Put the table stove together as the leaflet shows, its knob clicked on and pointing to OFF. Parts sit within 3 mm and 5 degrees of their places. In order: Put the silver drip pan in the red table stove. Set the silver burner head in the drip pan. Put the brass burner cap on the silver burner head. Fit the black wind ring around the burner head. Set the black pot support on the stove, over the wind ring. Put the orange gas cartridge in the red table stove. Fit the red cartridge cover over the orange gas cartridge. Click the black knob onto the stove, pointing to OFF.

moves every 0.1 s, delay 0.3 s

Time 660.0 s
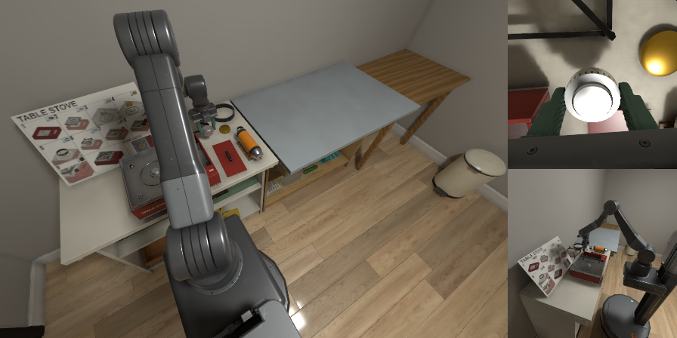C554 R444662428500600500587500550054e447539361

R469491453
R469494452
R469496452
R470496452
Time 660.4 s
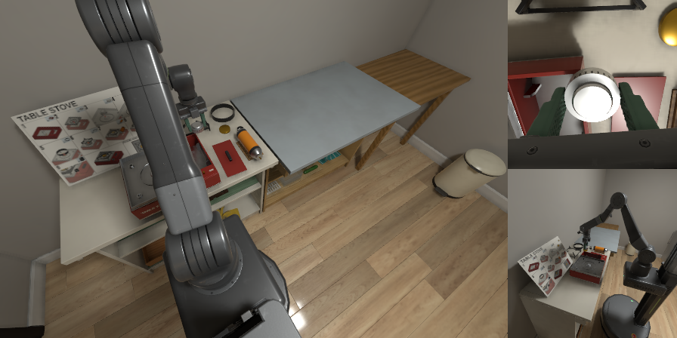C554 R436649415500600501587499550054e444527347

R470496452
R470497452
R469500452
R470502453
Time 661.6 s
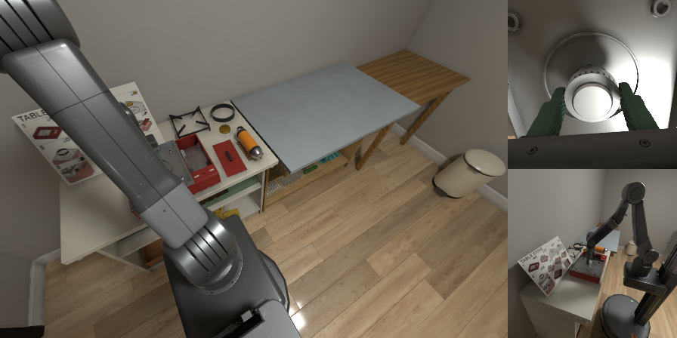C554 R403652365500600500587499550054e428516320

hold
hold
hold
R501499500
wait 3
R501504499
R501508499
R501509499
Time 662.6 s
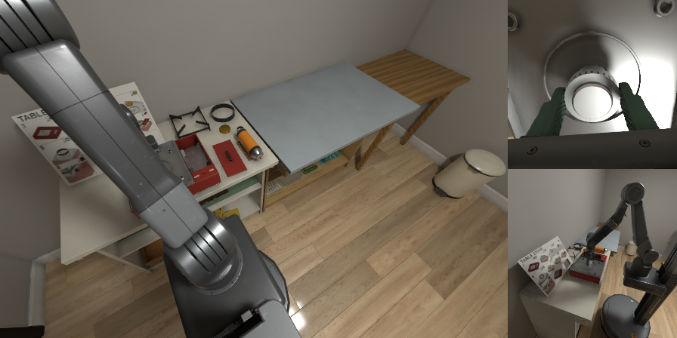C554 R403653365500600500586500550054e428517320

R500507499
R500506499
R501505499
R501503500
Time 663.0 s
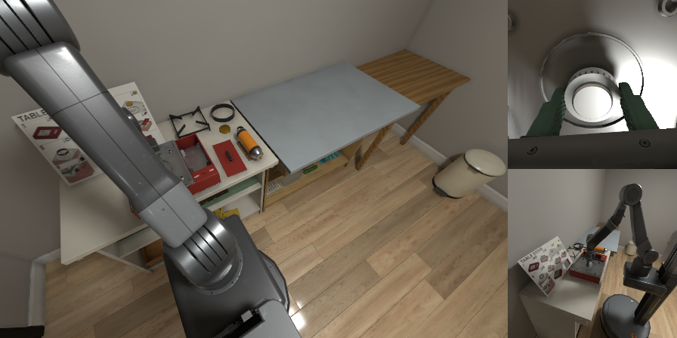C554 R403656365500600500587500550054e426518322

hold
hold
hold
R501500499500500500512
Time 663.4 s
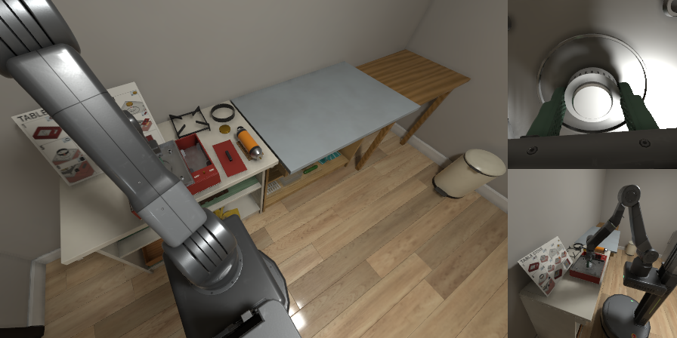C554 R403658365500600500586500550054e425519323

hold
hold
hold
hold
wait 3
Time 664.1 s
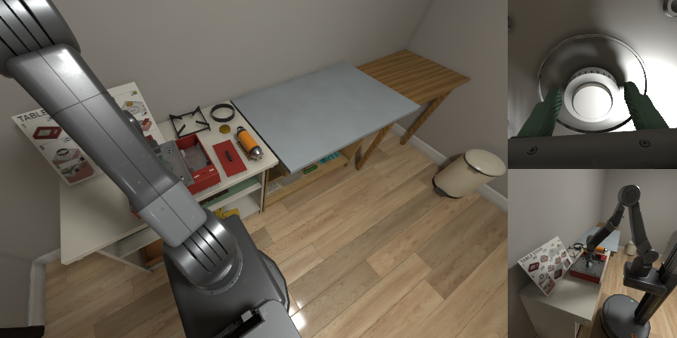C554 R403658365500600500586500550066e425519323

R501488499
R501477500
R505472504
R510475512
R519483525
R527491536500500500508
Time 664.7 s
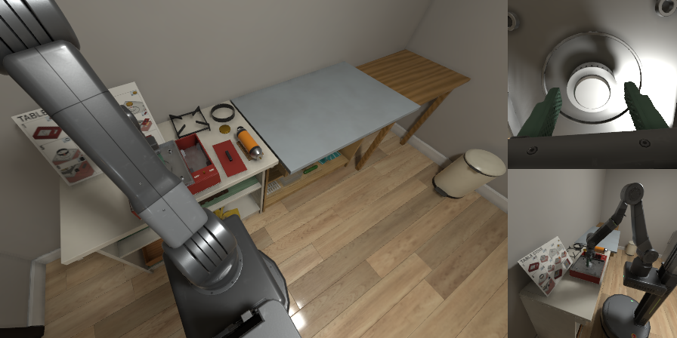C554 R403652365500600500586500550066e428517321

R532498542
R533502544
R534505544
R534506544
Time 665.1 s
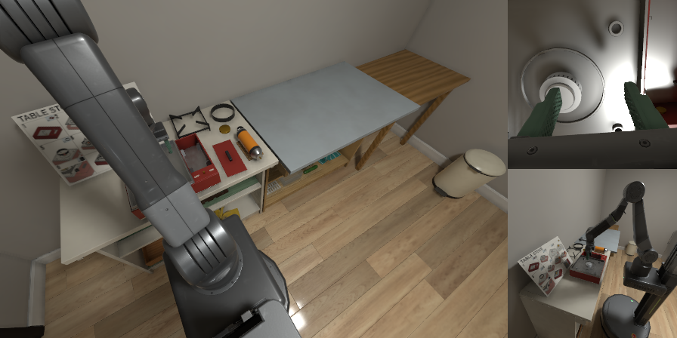C554 R412646377500600500586500550066e435515322

R533507544
R533508543
R532508543
R532507543
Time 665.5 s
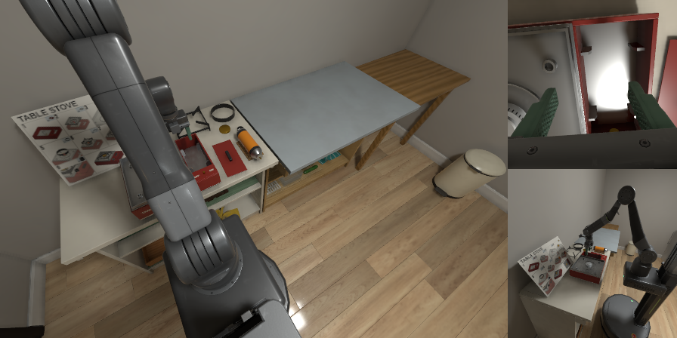C554 R426648396500600500586500550074e440519335

R533507543
R533509543
R532511543
R531514542
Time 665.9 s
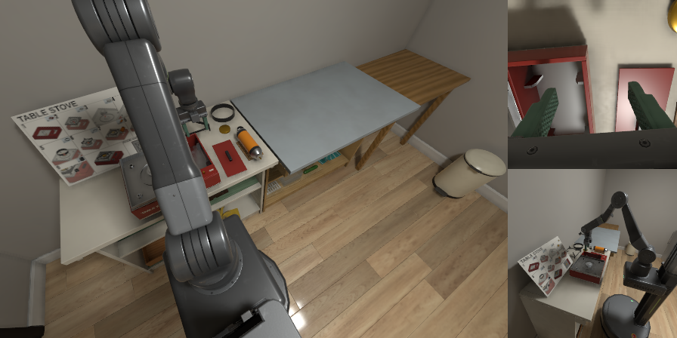C554 R440652415500600500586500550074e445527348

R530519539
R527524536
R521527528
R514528519
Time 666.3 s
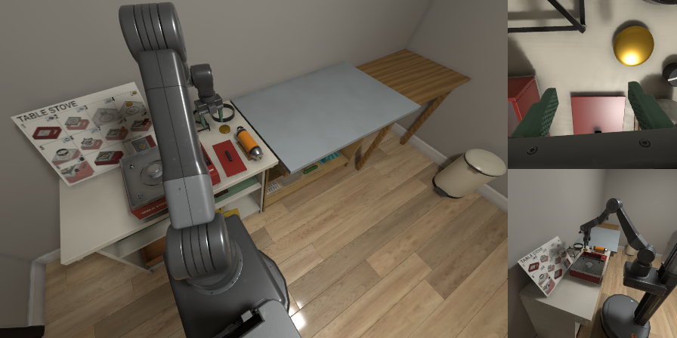C554 R453657434500600500586500550074e452537361

R507523509
R503516503
R500507500
hold
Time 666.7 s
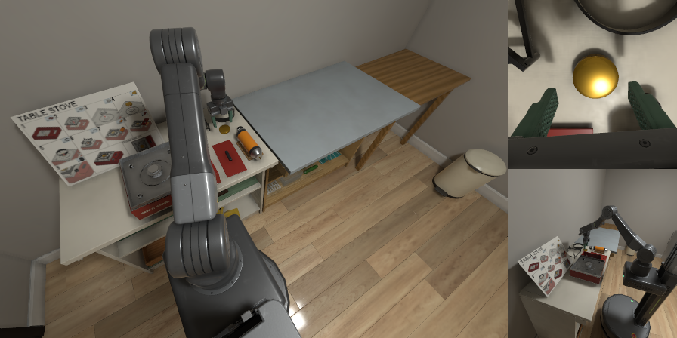C554 R461669444500600499586500550074e456551371

hold
hold
hold
hold
R499498498
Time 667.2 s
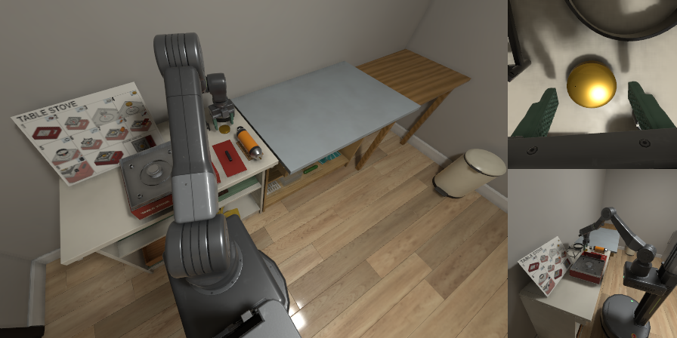C554 R462672445500600500586500550074e456554374

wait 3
R500507499
R500513499
R500514499
R500510499
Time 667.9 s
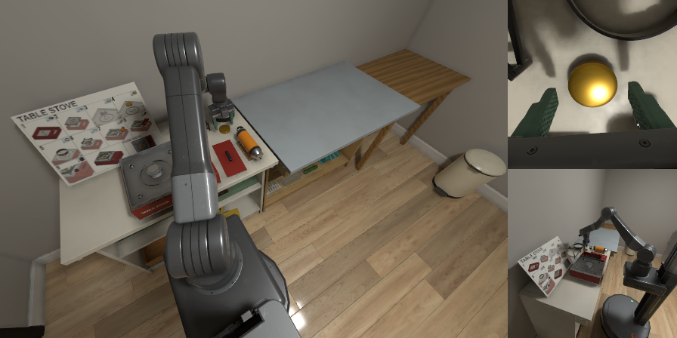C554 R462672445500600500586500550074e456554373

R500505499
hold
hold
R499499499500500500460
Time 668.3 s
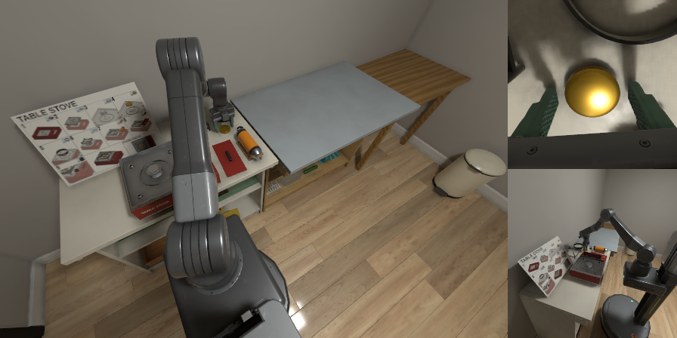C554 R462678445500600500586500550074e456557375

R499499499500500500460
R499499499500500500460
R500499499500500500460
R500499499500500500490
R500499499500500500490
